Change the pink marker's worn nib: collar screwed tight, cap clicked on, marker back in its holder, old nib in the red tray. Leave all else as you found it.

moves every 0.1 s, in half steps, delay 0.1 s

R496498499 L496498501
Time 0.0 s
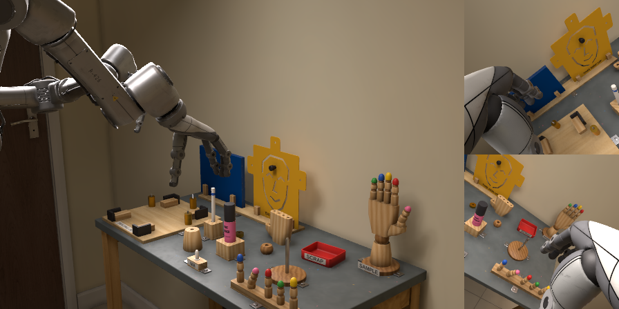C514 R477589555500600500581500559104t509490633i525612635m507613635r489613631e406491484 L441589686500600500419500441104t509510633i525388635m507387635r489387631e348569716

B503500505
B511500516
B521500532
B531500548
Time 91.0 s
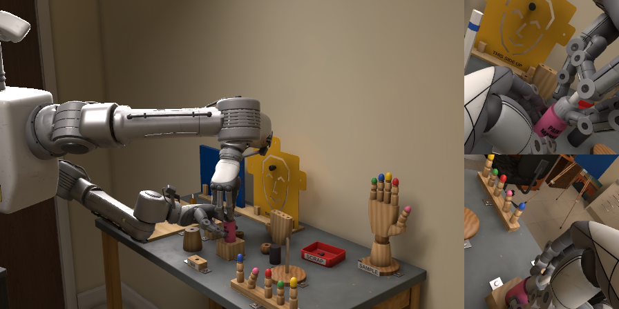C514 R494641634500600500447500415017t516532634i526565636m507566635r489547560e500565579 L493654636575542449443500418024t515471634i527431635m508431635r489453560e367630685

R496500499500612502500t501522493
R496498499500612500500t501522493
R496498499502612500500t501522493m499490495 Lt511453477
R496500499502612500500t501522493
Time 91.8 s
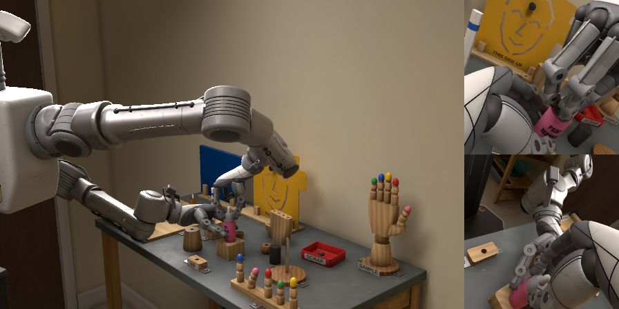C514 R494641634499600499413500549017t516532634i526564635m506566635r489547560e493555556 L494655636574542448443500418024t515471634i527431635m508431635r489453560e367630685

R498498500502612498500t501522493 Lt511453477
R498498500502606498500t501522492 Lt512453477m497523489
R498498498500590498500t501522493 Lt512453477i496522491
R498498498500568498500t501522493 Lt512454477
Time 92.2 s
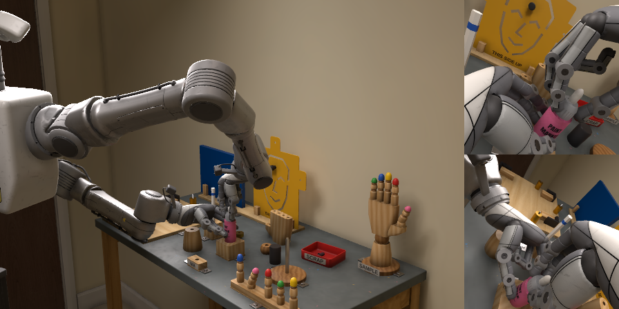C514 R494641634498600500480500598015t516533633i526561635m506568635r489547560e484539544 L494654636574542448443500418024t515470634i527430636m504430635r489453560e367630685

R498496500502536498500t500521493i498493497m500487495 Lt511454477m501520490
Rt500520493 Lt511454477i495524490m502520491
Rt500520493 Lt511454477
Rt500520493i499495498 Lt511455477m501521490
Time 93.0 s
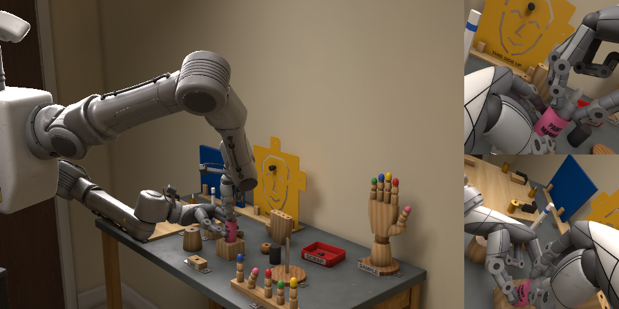C514 R494641634498600500496500600016t516533634i525560635m507570636r489547560e482537544 L494654636574543449443500418024t515470633i526429636m504430635r489453560e367630685

Rt500499500i500501500m500501500
R498496500500500498500t500499500
R498492500t500497500i499503500m500503500
R498480500t499493500i500511500m500506499r500498503
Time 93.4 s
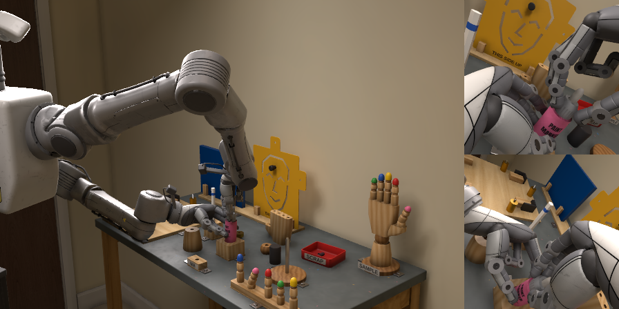C514 R494641634499600500498500600020t515531634i526563635m507572636r489547560e482537544 L494654636574543449443500418024t515470633i526430636m505430635r489453560e367630685

R500464498500502498500t498490500i499519500m500509499r500499505
R509452494500512500500t498489500i500521500m500510500r500499506e482474488
R525456486500526500500t498489500m500511500r500499506
R553496477500548500500t499492500i500507500r500499505
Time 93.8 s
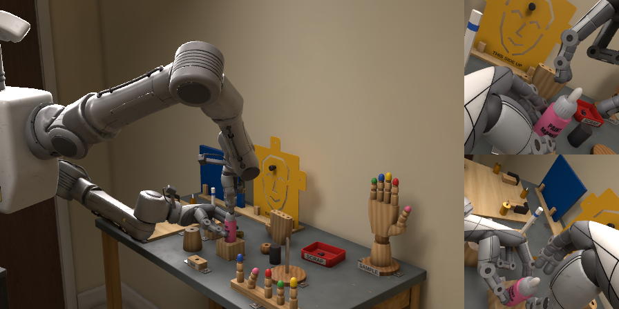C514 R497633633499600500507500600049t513519634i525585635m507583635r489545567e478531542 L494654636575542449443500418024t515470633i526430636m505430635r489453560e367630685

R573538469500568500500i500502501m500504500r500498504
R577554468500570500500r500499503
R571552471500566500500
R566548472500562498500e523528519
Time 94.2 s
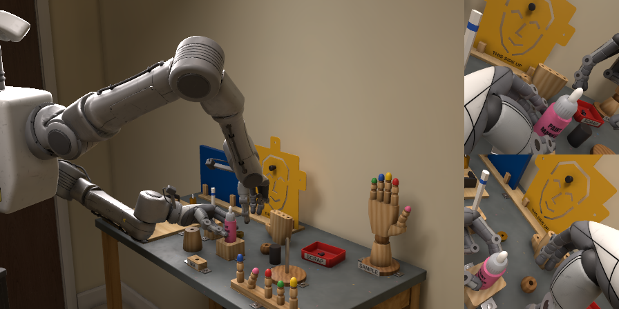C514 R513642627498600501552500586057t513514634i525587636m507587635r489544571e480530546 L494654636575542449443500418024t515470633i526430636m505430635r489453560e367630685

R569550468498564498500 Lt510455478i496525490
R557550470498554498500
R531546477498534498500
R512530490498516498500
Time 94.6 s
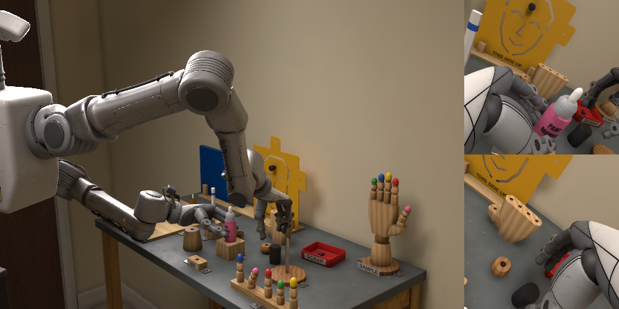C514 R524651622498600501578501563057t513514634i525587636m507587635r489544571e484537546 L494654636575542449443500418024t515470633i526430636m505430635r489453560e367630685

hold
hold
hold
R496498497
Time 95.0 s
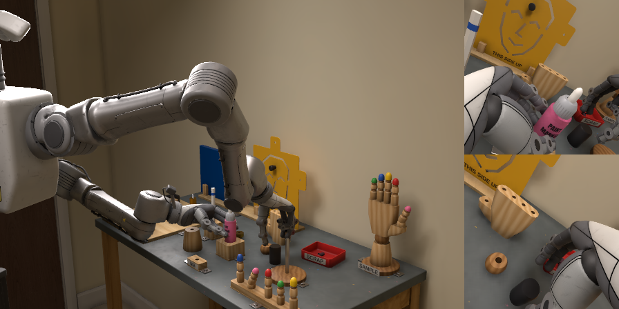C514 R525654622499600500581501559057t513514634i525587636m507587635r489544571e485543545 L494654636575542449443500418024t515470633i526430636m505430635r489453560e367630685

R496500497t500502501i500498500m500498500
R496506497t501506501i500495500m500495500
R498514500500500498500t501505500m500495500
R498524500t501505500i500495500m500495500
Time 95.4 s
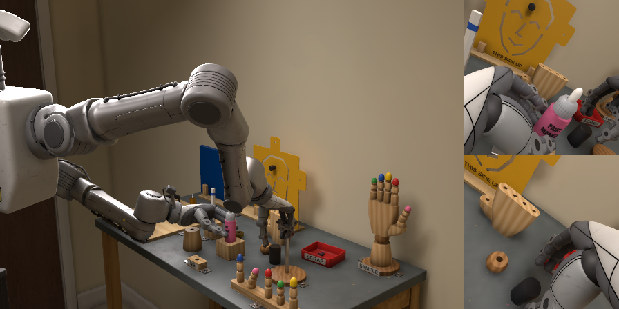C514 R525656622499600500580500559048t513518634i525583636m507583635r489544571e485545544 L494654636575542449443500418024t515470633i526430636m505430635r489453560e367630685

R498532498500500498500t501504500i500494500m500495500
R498534498t501504500m500495500 Lt509455478i496526489
R498530500t501504500i500494500m500495500
R498520500t501504500i500494500m500495500
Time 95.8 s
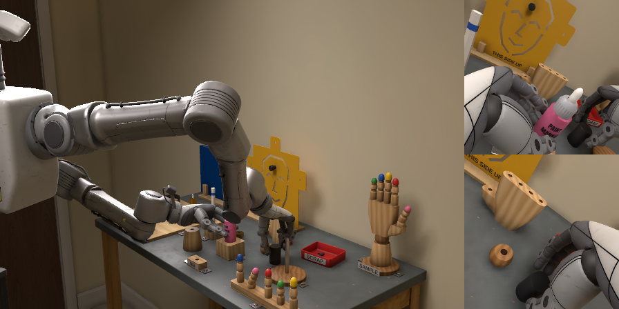C514 R526662622500600500580500559039t514522634i525577636m507578635r489544571e486552542 L494654636575543449443500418024t515470633i527430636m505430635r489453560e367630685

R496512499t501504500i500494500m500495500
R496504499t501504500i500494500m500495500
Rt501504500i500494500m500495500
R498498498t501504500i500494500m500495500
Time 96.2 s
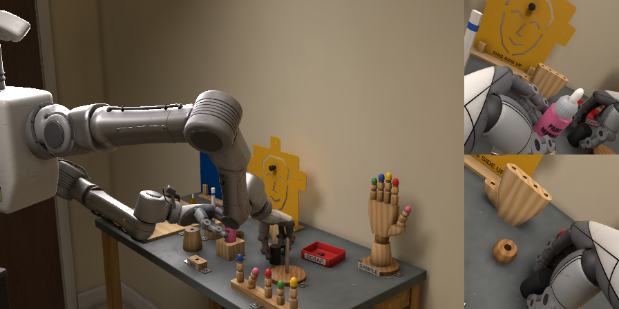C514 R525665622500600500580500559028t515527634i525570636m507572635r489544571e487557541 L494654636575543449443500418024t515470633i527430636m505430635r489453560e367630685

Rt500499500i500499500m500495500
Rt501505499i500497499m500498499
Rt501515497i499493498m500496498r500500498
R496496499t502519495i499492497m500495497r500500497
R494482499t502517496r500500497
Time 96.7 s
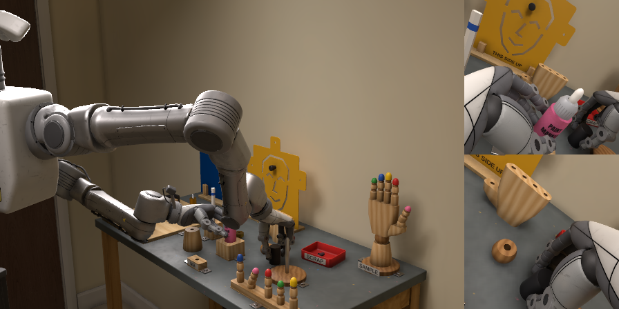C514 R525665622500600500580500559025t515527634i526568636m507569635r489544571e487557541 L494654636575543449443500418024t515470633i527430636m505430635r489453560e367630685

R489466496498498500500t502517496i499490497m500492497r500500497 Lt508455479m501522490
R469448490498492498500t501516496r500500497 Lt508455479
R447434488500488498500t501517495i498489497r500500497 Lt508455478
R431422487500484500500t502519495m499491497r500500497
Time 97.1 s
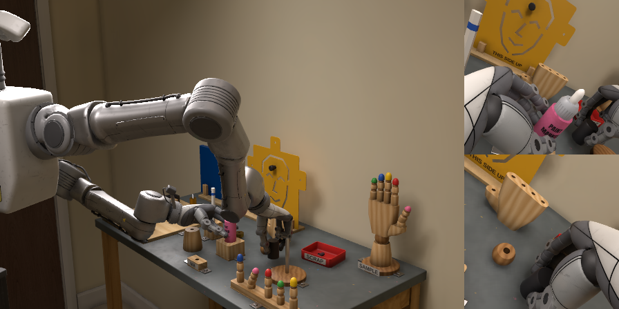C514 R523659621501600500579499561024t515528634i526568636m507569635r489544567e486548543 L494655636575543449443500418024t515470634i528431636m507430635r489453560e367630685

R425414488500482502500t502521494i498488496r500501497
R427410499500482502500t502523493i498487496m499490496r500501497
R432408514500482502500t502523493r500501497
R441408534499482504500t502523493
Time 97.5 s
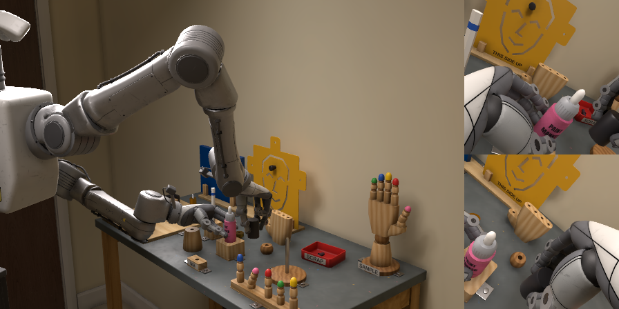C514 R509642620502600500571499570023t515529634i526568636m506569635r489545563e478522551 L494654636574542449443500418024t515471634i528431636m507430635r489453560e367630685

R448412549500482502500t502523493r500501498
R454420563500482502500t502522493
R460436564500480502500t502522493r500502499
R474490542500484502500t502522493
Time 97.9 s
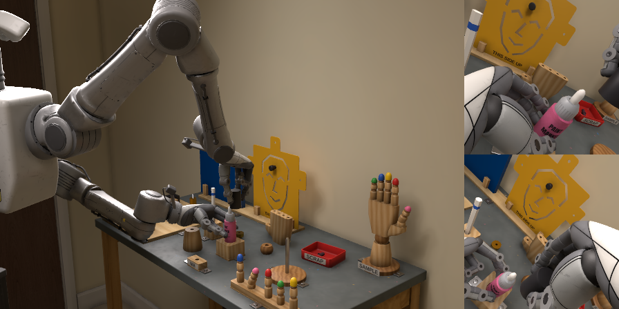C514 R497622631501600500560500580023t515529634i526568636m506569635r489546560e466504558 L494654636574543449443500418024t515471634i528431636m507430635r489453560e367630685

R489542514502490500500t502522494
R498556500502494500500t502522494
R500540498t502522494
R496518499t502523493 Li494526489
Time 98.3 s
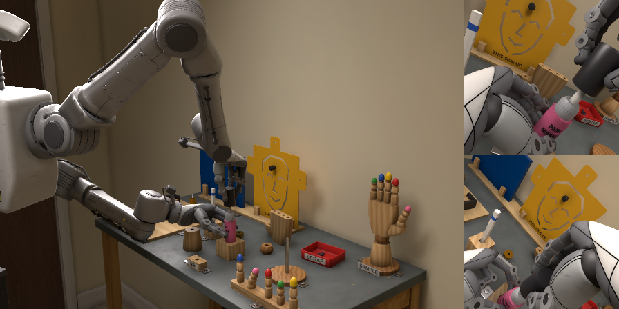C514 R495628634500600500554500584023t515529634i526568636m506569635r489547560e472511558 L494654636574543449443500418024t515471634i528431635m507430635r489453560e367630685

Rt502523493
Rt502523493
R498498498t502523493
Rt502523493
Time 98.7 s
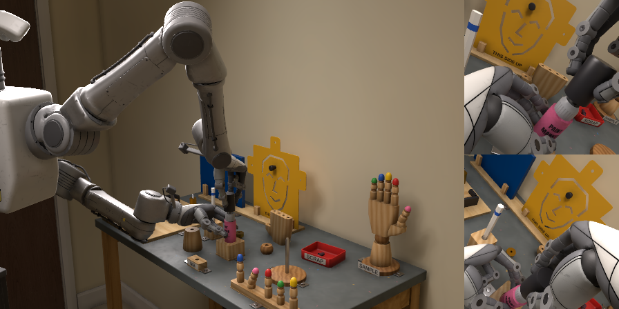C514 R495631635500600500554500584023t515529634i526568636m506569635r489547560e474513558 L494654636574543449443500418024t515471634i527431636m507430635r489453560e367630685

Rt502523493
R498502498502500500500t504534488i496482494m500485494r500499501
R500510498506500503500t505543481i496477491m499480491
R500520498506500503500t506544480i496476490
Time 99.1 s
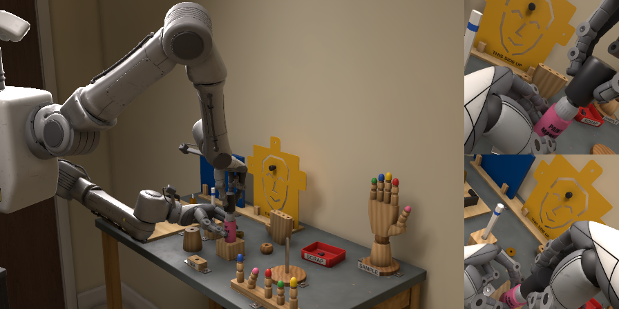C514 R495631634500600500554500584023t515529634i526568636m507569635r489547560e475514557 L494654636574543449443500418024t515471634i527431636m507430635r489453560e367630685

R498526498t506544479i496475489m499479490e519532495
R496528497t506544480r500500499
R498524500t506544480
R498520500t506544480
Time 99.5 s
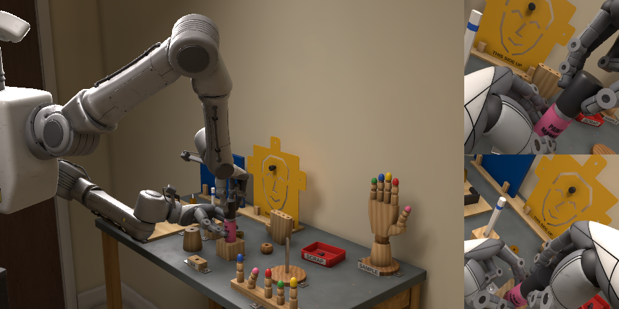C514 R495637634499600502554499584022t515529634i528567636m507569635r489546560e479521555 L494654636574543449443500418024t515471634i527431636m507430635r489453560e367630685

R496520497t506544479i494476490
R496524497t506544479
R499532496t506544479i494478491
R499530494t506544479 Lt510455478i495527488
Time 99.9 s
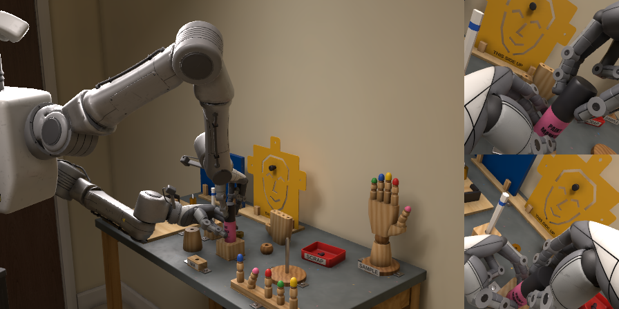C514 R495639635499600503554498584021t515529634i529565635m507568634r489546560e480524555 L494655636575543449443500417024t515470634i527430636m507430636r489453560e367630685

Rt506544480
Rt506544480
Rt506544480 Lt511455478i490527488
Rt506544480 Lt511455477i489527487
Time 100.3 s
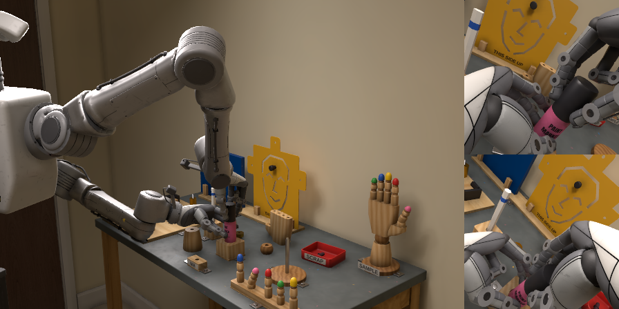C514 R495641635499600503554498584021t515529634i529564635m507569634r489546560e481526555 L494655636574543449444499417023t515471634i532431635m507430635r489453560e367630685

R501512494t506544480 Lt511455478m498522489
R500504492t506544480 Lt511455478i494528487
R499498494t506544480 Lt511455478
R499492496t506544479 Lt511454478
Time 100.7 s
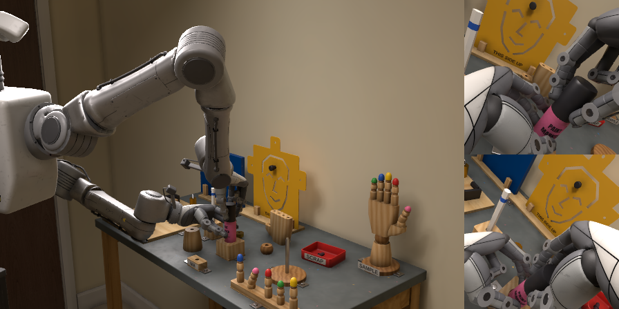C514 R495641635499600503554498584021t515529634i529564635m507569635r489546560e481525555 L494655636574543449443499418024t515471634i530431635m506430635r489453560e367630685

R499490496t506544479 Lt511454478
Rt506544480m499478490 Lt512454478m500521490
Rt506544480 Lt512454478
R496494497t506544480 Lt512454478i493528487
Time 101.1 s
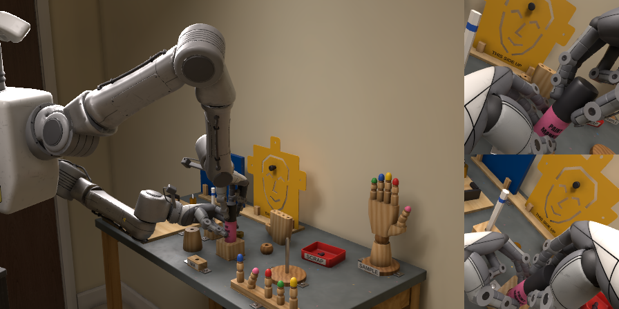C514 R495640634499600503554498584021t515529634i529564635m507569635r489546560e480524555 L494654636574543448443500418024t515471634i529431635m506431635r489453560e367630685

Rt506544479 Lt512454478
Rt506544480i493479491 Lt512454477
R496498497t502524492i496489496m499488495 Lt506475492i504516495m500511496
R496500497t500499500i500499500m500499500 Lt500499500i505503500m501500500
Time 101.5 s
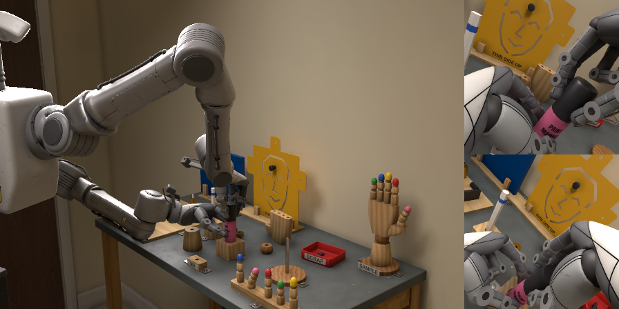C514 R495640634499600503554498584021t515530634i529565635m507570635r489546560e480524555 L494654636575542449443500418024t515471634i518430635m506431635r489453560e367630685

R496500497i501500500m500501500 Lt500501500i504500500m501499500
R498502498i501501500 Li502499500m500499500
Rt500501500i500501500m500501500 Li501499500m500499500
R498500500i500501500m500501500 Lt500500499i502499500m500499500
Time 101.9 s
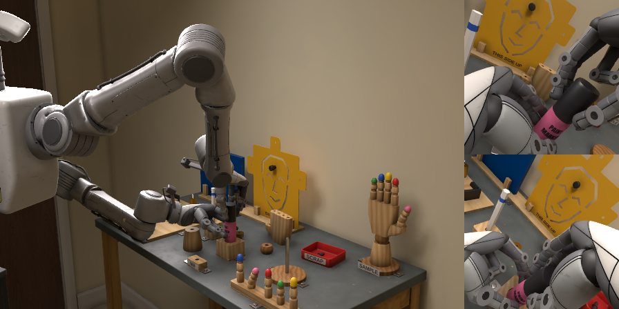C514 R495641634499600503554498584026t515527634i529566635m507571636r489546560e481525554 L494654636575542449443500418029t515474634i524428636m507429636r489453560e367630685

R496490499t500497499i500505499m500505499r500500501 Lt499504500i502495500m500495500r500500501
R496476497t499495499i499512499m500509499r500498505 Lt499507500i502491500m500491500r500502505
R496452499t499492500i498514500m500511500r500499506 L493494503t499508500i501489499m500489499r500501505
R496426499t499492500i498513500m500510500r500499506 L484488509t499508500i500490500m500490500r500501506
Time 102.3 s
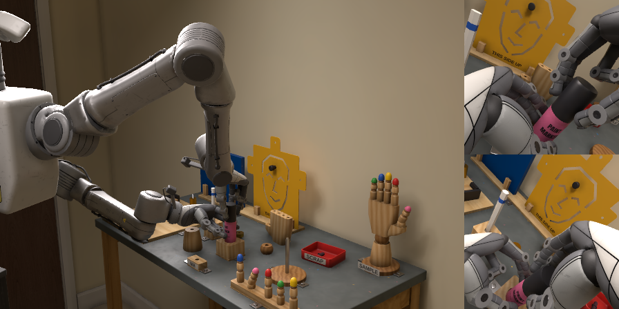C514 R495639634499600503554499584033t514525634i529571635m507576635r489546561e480523555 L494654636575542449443500418037t514477634i526424636m507424636r489454562e367630685

R496408499t499492500i498510500m500510500r500499506 L471476515t499507500i499493500m500493500r500501506
R496404499t499491500i498510500m500510500r500499505 L461464521t499504500
R496418499t498491500i499510500m500510500 L457446524r500502504e489466561
R496440497m500506500 L459428525e500440575
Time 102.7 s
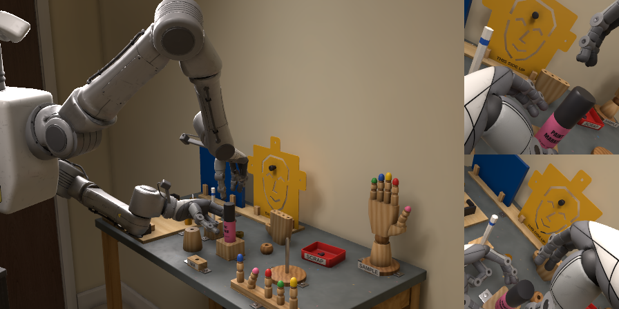C514 R495622634499600503554498584057t513515634i526587635m507589635r489544569e468508554 L489650639575542449443500418056t513485634i525413635m507414635r489456569e364630691

R498464498i500503500m500502500r500500501 L468422520e503442562
L477426514e497468536
L484436509
L487454506
